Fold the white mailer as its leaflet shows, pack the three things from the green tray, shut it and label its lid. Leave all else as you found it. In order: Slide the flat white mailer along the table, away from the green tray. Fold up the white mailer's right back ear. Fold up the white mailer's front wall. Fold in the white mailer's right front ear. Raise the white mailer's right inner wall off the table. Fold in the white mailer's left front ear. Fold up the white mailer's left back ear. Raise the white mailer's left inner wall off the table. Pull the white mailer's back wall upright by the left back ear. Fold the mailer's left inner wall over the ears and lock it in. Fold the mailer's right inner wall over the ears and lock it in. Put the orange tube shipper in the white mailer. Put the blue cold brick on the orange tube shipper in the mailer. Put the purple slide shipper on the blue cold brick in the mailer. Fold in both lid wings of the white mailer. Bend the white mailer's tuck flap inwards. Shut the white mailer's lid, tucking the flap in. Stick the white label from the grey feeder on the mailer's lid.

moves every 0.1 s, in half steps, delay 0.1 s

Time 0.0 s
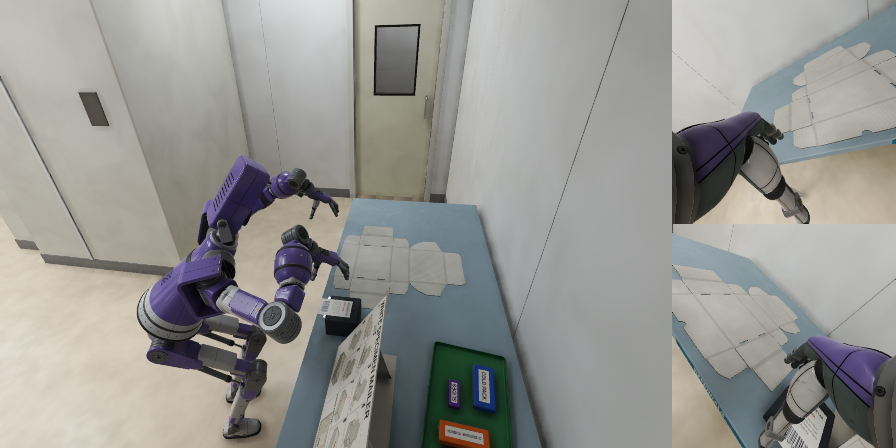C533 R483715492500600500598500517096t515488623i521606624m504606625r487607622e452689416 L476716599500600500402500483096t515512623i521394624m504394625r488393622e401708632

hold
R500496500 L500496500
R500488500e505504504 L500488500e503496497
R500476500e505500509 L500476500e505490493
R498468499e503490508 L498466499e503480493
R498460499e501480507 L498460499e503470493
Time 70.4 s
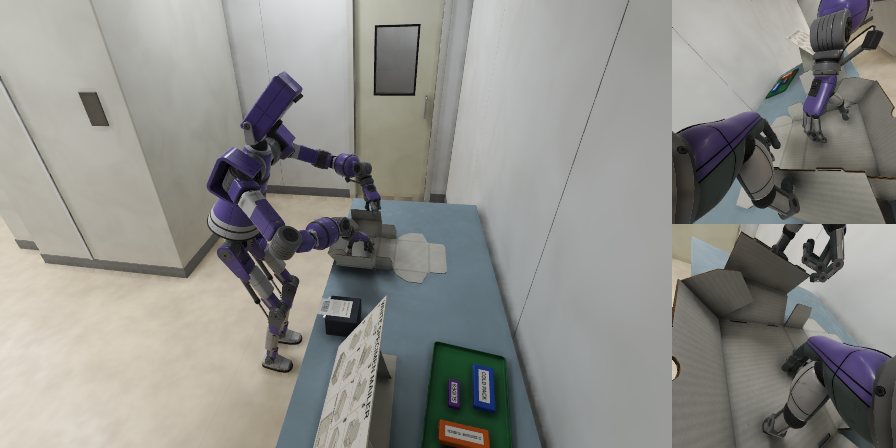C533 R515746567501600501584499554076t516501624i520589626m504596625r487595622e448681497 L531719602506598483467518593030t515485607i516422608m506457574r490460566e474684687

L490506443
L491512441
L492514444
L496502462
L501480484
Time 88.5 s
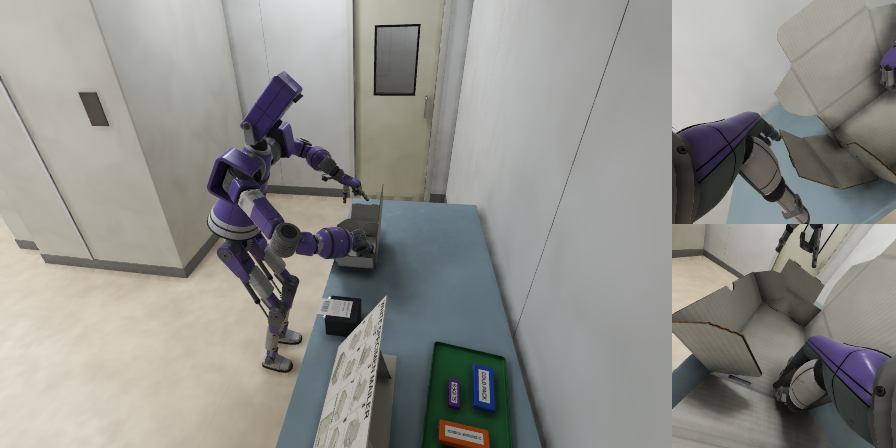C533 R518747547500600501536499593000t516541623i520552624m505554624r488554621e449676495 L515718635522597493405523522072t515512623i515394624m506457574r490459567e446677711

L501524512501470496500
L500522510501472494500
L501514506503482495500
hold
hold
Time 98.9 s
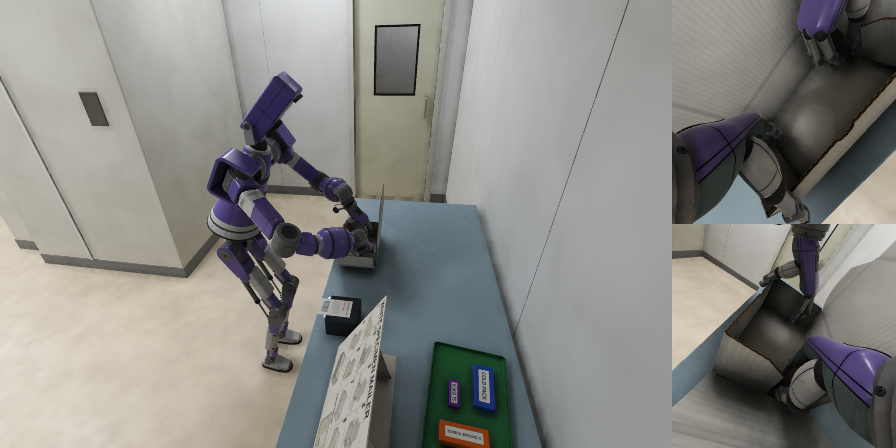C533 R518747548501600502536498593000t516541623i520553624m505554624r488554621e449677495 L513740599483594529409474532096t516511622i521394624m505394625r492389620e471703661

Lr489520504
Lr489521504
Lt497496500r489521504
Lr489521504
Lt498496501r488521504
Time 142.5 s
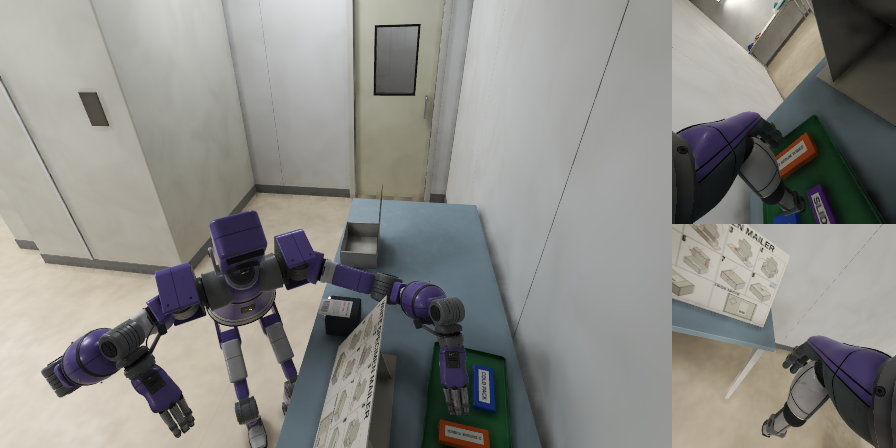C533 R394708366500600500577500436080t515499625i521594625m504594625r488595622e315703391 L566727381524597495519500598080t515501624i521405625m504406625r488405621e532709467

L515532427496510485500
L510528436498508486500
L506516463
L502506487497502496500
hold
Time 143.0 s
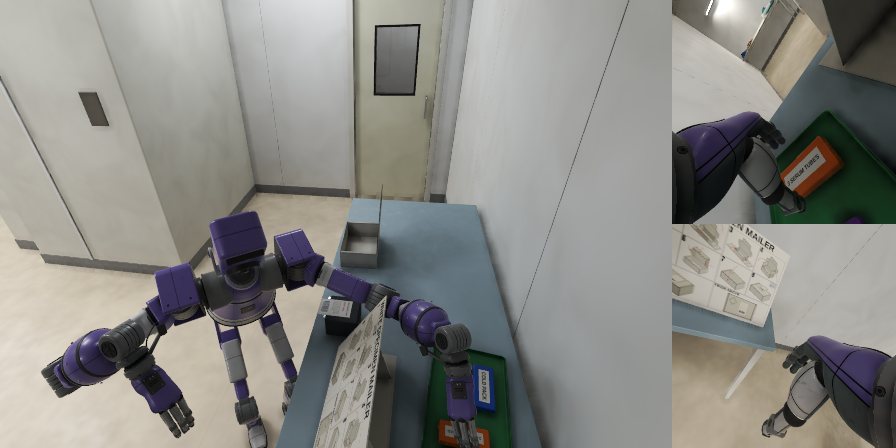C533 R394708366500600500577500436080t515499625i521594625m504594625r488595622e315703391 L569733366533594491526500596080t515501624i521405625m504406625r488405621e527709453

hold
hold
L501516498
L503530499
L500538500
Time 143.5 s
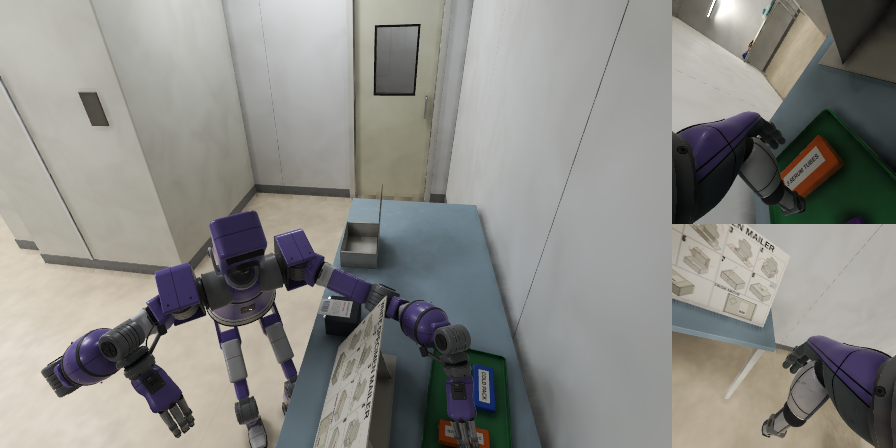C533 R394708366500600500577500436080t515499625i521594625m504594625r488595622e315703391 L569735366533594491527500596080t515501624i521405625m504406625r488405621e527710454

L500538500
L500540500
L500536500
L500524500
L500508500
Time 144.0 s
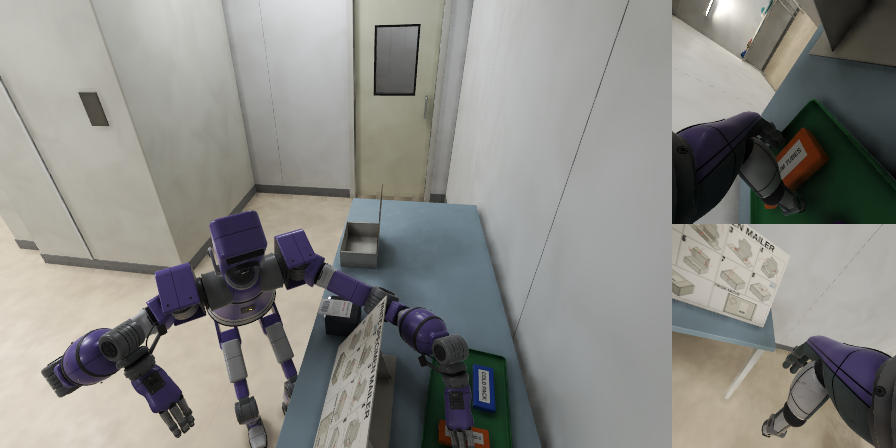C533 R394708366500600500577500436080t515499625i521594625m504594625r488595622e315703391 L569745366533594491526500596080t515501624i521405625m504406625r488405621e526715455

hold
L500500500t500495500i500503500m500503500r500503500
Lt500490500i500509500m500509500r500509500
Lt500486500i500512500m500512500r500513500
Lt500487500i500512500m500512500r500513500
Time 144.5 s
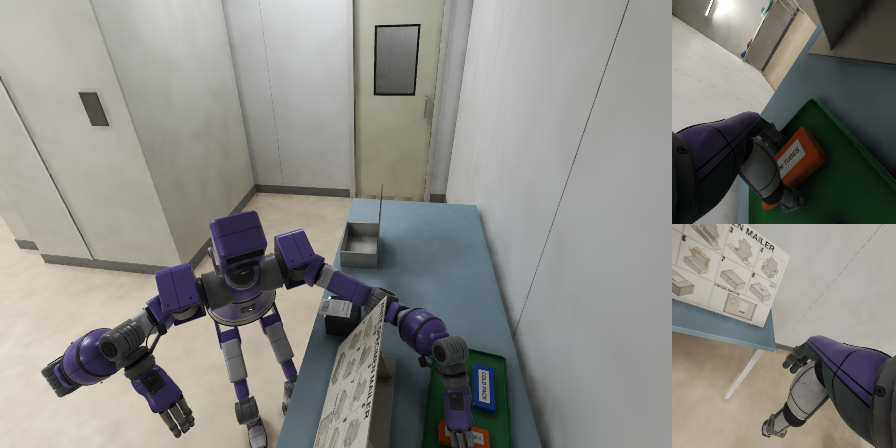C533 R394708366500600500577500436080t515499625i521594625m504594625r488595622e315703391 L569745366533594490527500596067t515494624i521411625m504412625r488411621e526715455

Lt500488500i500512500m500512500r500512500
Lt500501500i501500500m499500500r500505500
Lt500496500i501500500m500499500
Lt500490500i500502500
Lt500489499i499505499m500502499
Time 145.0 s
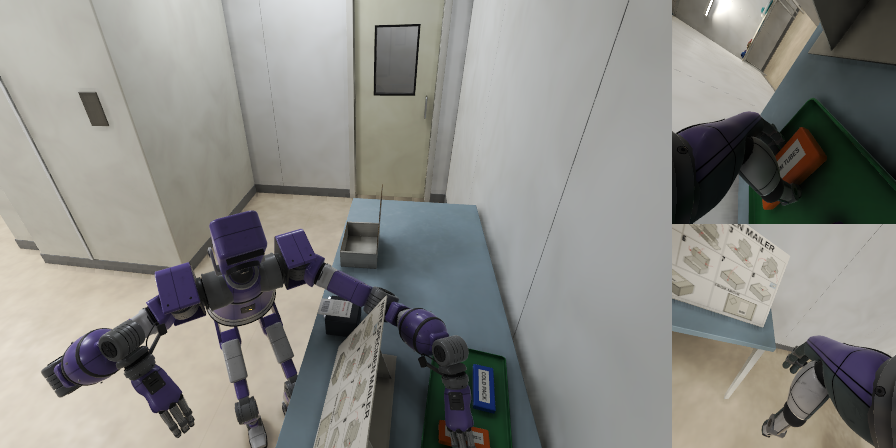C533 R394708366500600500577500436080t515499625i521594625m504594625r488595622e315703391 L569745366533594490527500596053t515486624i521418625m504418625r488422621e526715455

L500498500
L500494500t501490498i500509499m500506499r500504500
L500478500
L500460500t500489499r500503500
L500440500i500507500m500504500r500501500
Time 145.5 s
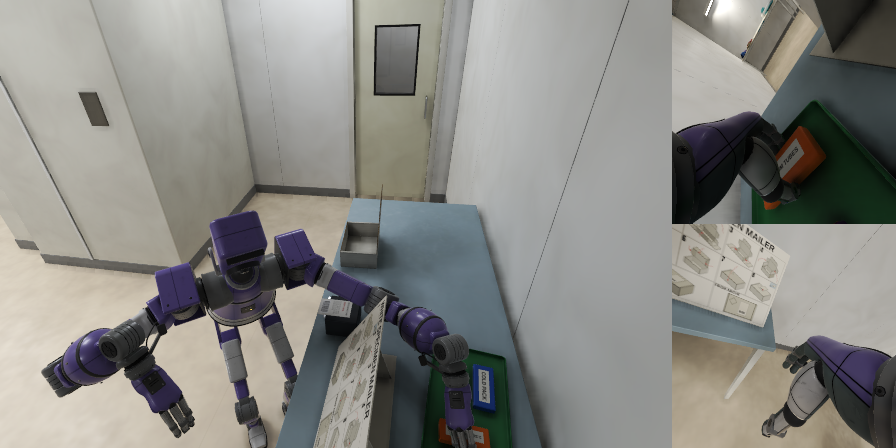C533 R394708366500600500577500436080t515499625i521594625m504594625r488595622e315703391 L569741366533594490527500596052t516486624i521420625m504420625r488425621e527713454

L500430504
L498424523
L496420545e520474536
L492420563e526476552
L488418572
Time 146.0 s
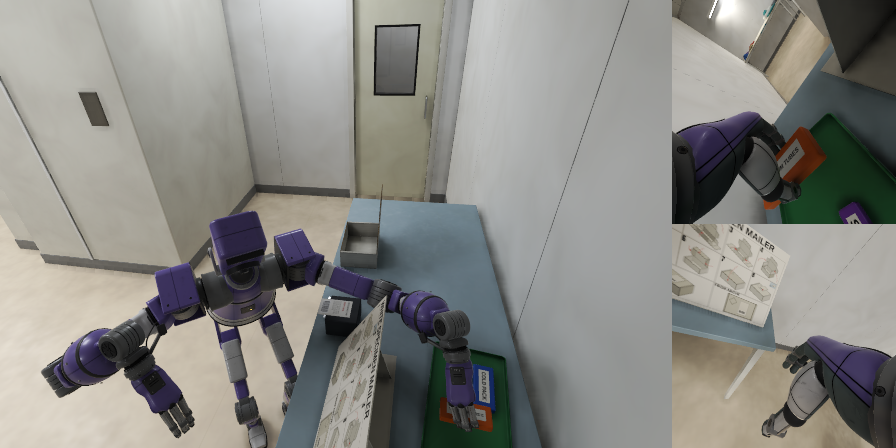C533 R394708366500600500577500436080t515499625i521594625m504594625r488595622e315703391 L569721374534594490526501596052t515486624i521420626m504419625r488425622e530706460

L483422574502494501500
L480424570502488501500
L474426569500482500500
L469426570499476502500
L464428571501470503500
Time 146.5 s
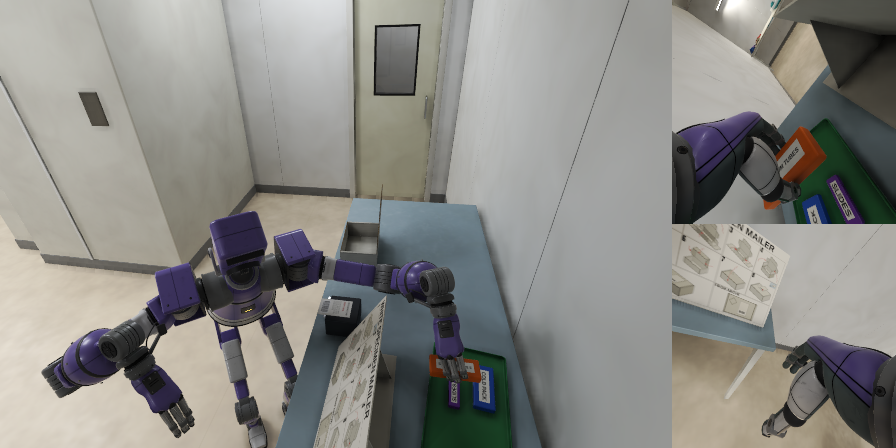C533 R394708366500600500577500436080t515499625i521594625m504594625r488595622e315703391 L563702393535594494515501599052t515486624i521420626m504419625r488425622e535701473

L464434567502470501500
L477456544500480500500
L491484518
hold
L501502498502500501500
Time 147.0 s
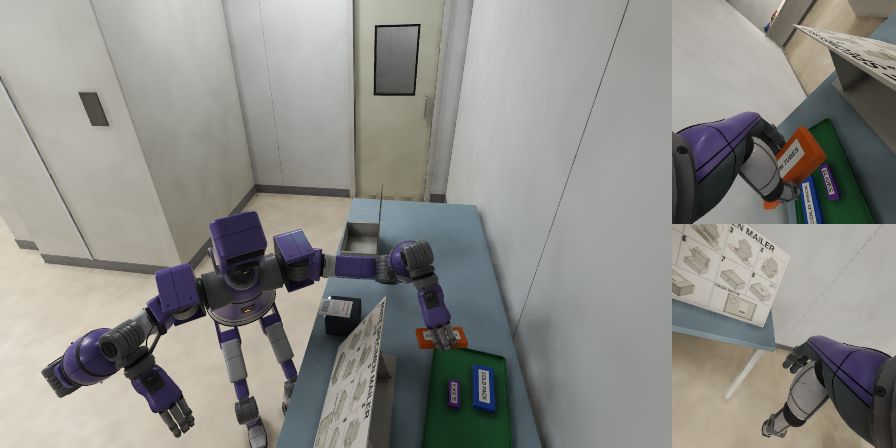C533 R394708366500600500577500436080t515499625i521594625m504594625r488595622e315703391 L558693402535594499500501600052t515486624i521420626m504419625r488425622e535698478

R500500500
L498498499
R500492500e502494501 L500490500e500494496
R499476502e503484499 L499474502e495484491
R499460502498500499500e505472498 L499458502e494472488
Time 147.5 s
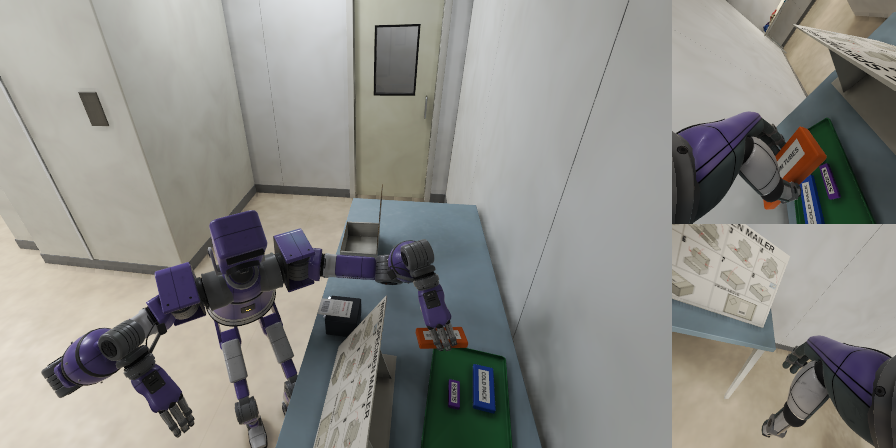C533 R394707366500600500577500436080t515499625i521594625m504594625r488595622e315703391 L558691402535594500500500600052t515486624i521420626m504419625r488425622e535698477

R500448500e513468491 L498448499498500499500e493466481
R500454500e513470491 L500454500e494468484
R500464500e508472497 L500464500e495470491
R500466500e504470502 L500466500e495468496
R500460500e504464502 L500460500e494464495
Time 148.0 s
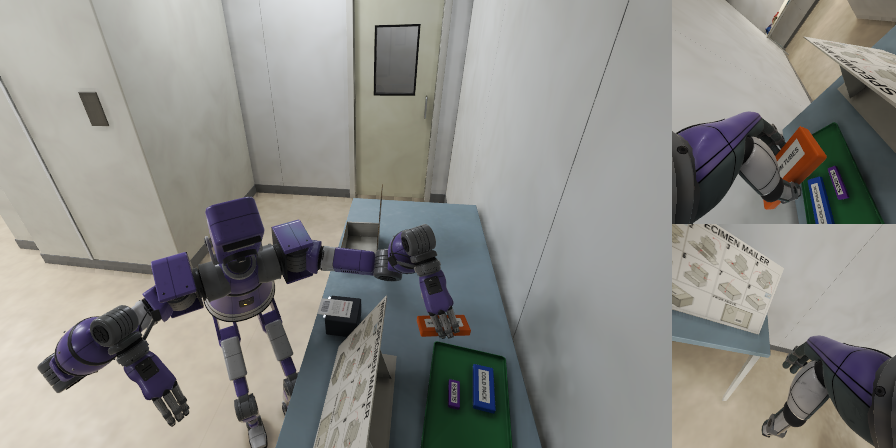C533 R394695366500600500577500436080t515499625i521594625m504594625r488595622e318694390 L558679403535594499500501600052t515486624i521420626m504419625r488425622e534688473

R500454500e504458500 L500452500e494456493
R500458500e504462500 L500460500e494462495
R501456498e504462500 L500458500e494460493
R501458498e504460502 L501458498e494460493
R500470500e497464505 L501468498e495466497
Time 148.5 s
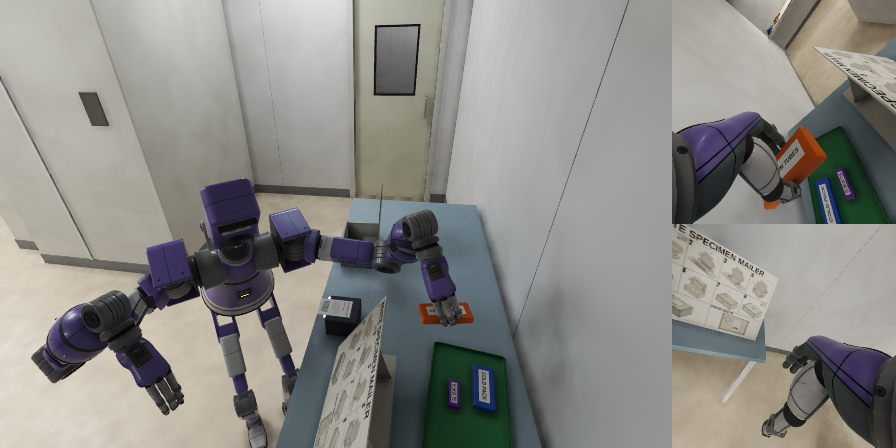C533 R394684366500600500577500436080t515499625i521594625m504594625r488595622e319685390 L558668403535594499500501600052t515486624i521420626m504419625r488425622e532680472

R500486500502500501500e497478507 L501488498502500501500e495484497
R500498500e498492504
hold
hold
hold
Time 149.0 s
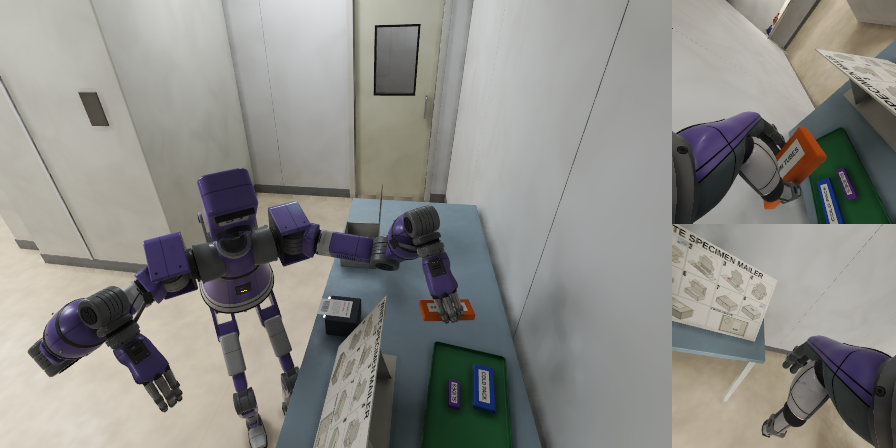C533 R394682366500600501577501436080t515499625i521594625m504594625r488595622e318681391 L558666402534594500500500600052t515486624i521420626m504419625r488425622e531676471

L459494494500492500500e500498500
L417488487500486500500e503484508
L399486485500484500500e503470504
L399486485500484500500e501462498
L399488485500484500500e498458490
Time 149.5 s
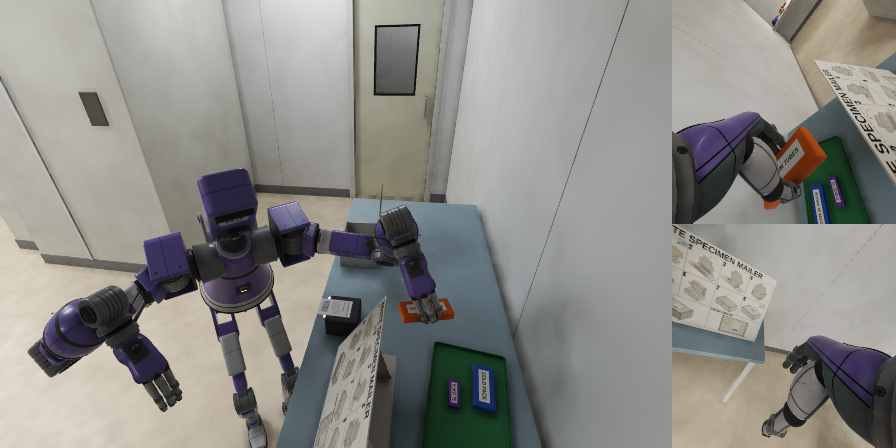C533 R394682366500600500577500436080t515499625i521594625m504594625r488595622e318681390 L539664399535594504489500599052t515486624i521420626m504419625r488425622e532671471

L401488484499484502500e494450484
L399488483499484502500e491442478
Re496496503 L405488486499486502500e485442475
L440492491e489462481
hold
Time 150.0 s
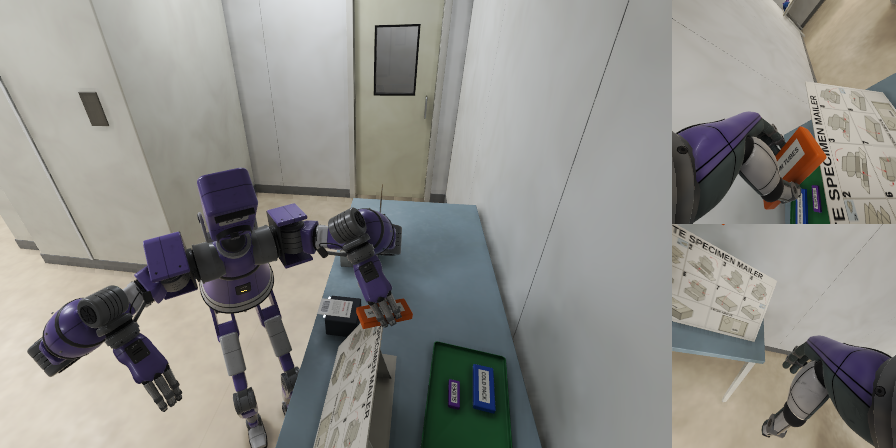C533 R394682366500600500577501436080t515499625i521594625m504594625r488595622e318680391 L517661396534594508478500597052t515486624i521420626m504419625r488425622e530660467

hold
hold
hold
L500500500500498500500
B499501502
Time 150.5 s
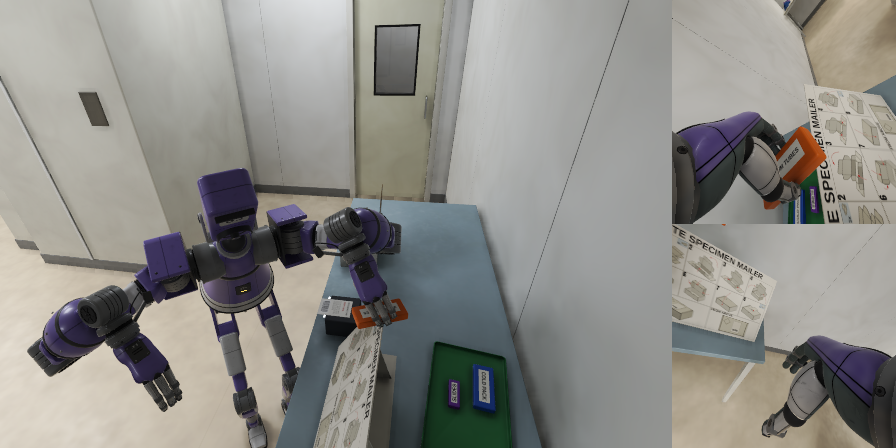C533 R394682366500600500577500436080t515499625i521594625m504594625r488595622e318680391 L516661396533594508477500597052t515486624i521420626m504419625r488425622e529658466

L500500500500500500500 B496502510
B492504520
B487505532
R501498503 B483507541
B479509551
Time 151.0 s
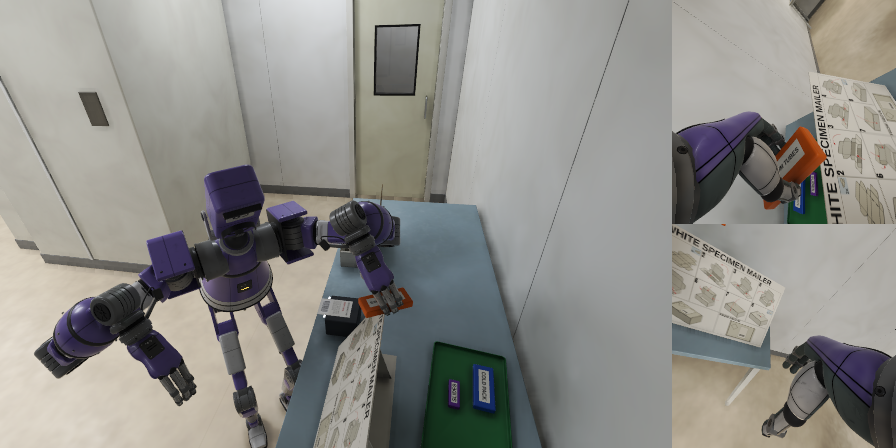C533 R402682369500600501581501441080t515499625i521594625m504594625r488595622e323680390 L522661408533594510470500596052t515486624i521420626m504419625r488425622e530658476

B475510559
B472511567
B469512573
B467513578
B466513582
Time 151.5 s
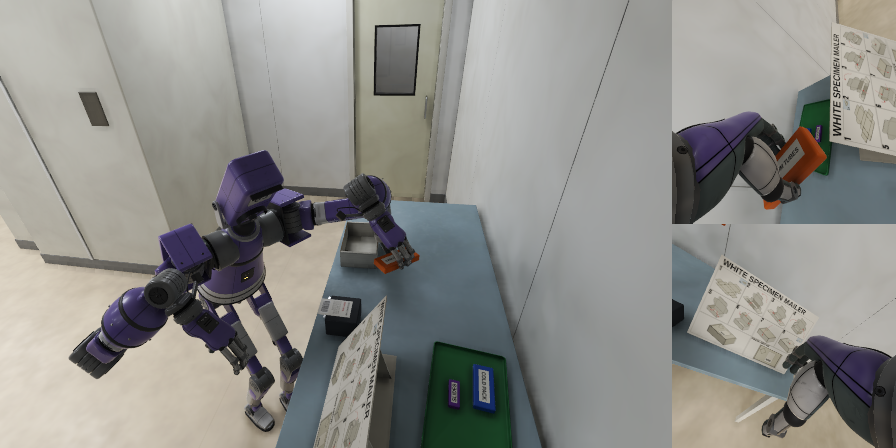C533 R428682387500600501592501462080t515499625i521594625m504594625r488595622e345680388 L535661452529594517449500586052t515486624i521420626m504419625r488425622e528658518

B466513582
B466513582
B465513583
B466513581
B469512575
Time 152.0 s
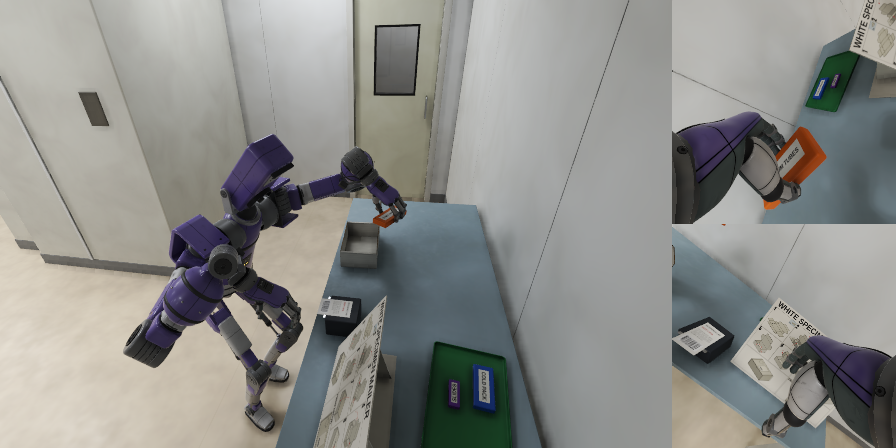C533 R453682418499600500600501491080t515499625i521594625m504594625r488595622e374680394 L537661512523594525426500567052t515486624i521420626m504419625r488425622e510658572

B471511570
B474510564
B477510556
B481508545
B485507537
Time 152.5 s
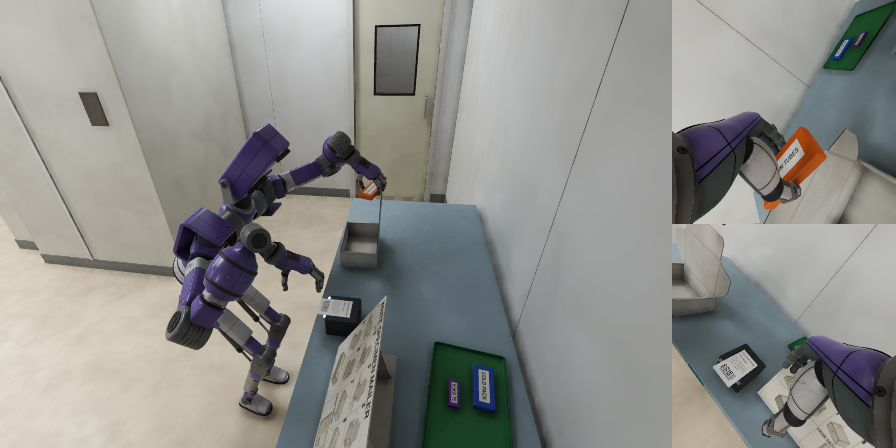C533 R467681448499600500599501516080t515499625i521594625m504594625r488595622e398680407 L524661559516594530412500547052t515486624i521420626m504419625r488425622e480658615

B489505526
B494503515
hold
hold
hold
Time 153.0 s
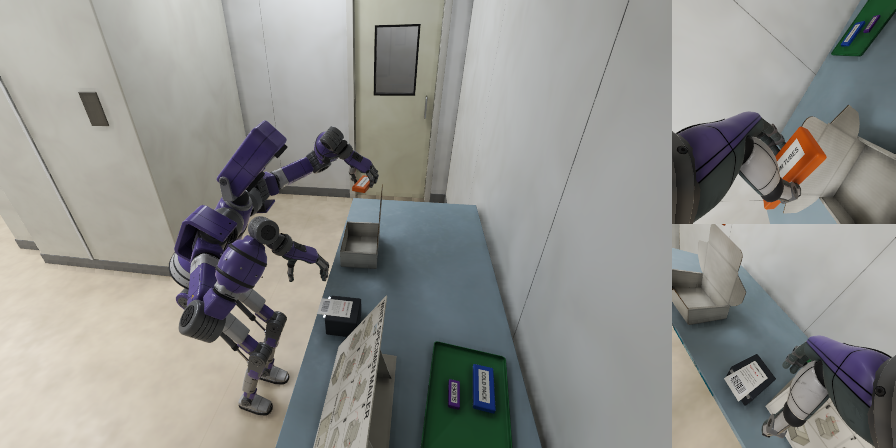C533 R469682454500600500598500521080t515499625i521594625m504594625r488595622e402680410 L520661568515594531409500542052t515486624i521420626m504419625r488425622e474658623

hold
hold
L495536522500490500500e480504529
L489574540500478500500e460506556
L486592546500474500500e460520556
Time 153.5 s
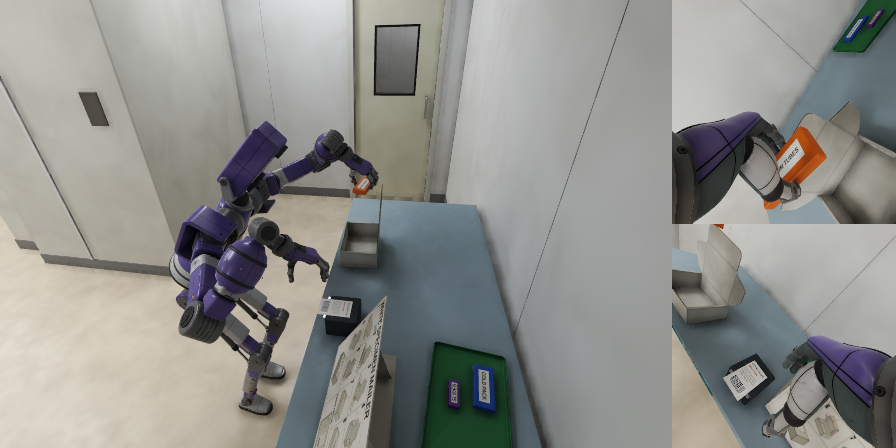C533 R469682454499600500598500521080t515499625i521594625m504594625r488595622e402680410 L519669572512594532407500536052t515486624i521420626m504419625r488425622e470659628

L488590538500476500500e469528544
L490592527500480502500
L492588520500484500500
L495590515500486500500
L498590509500490500500
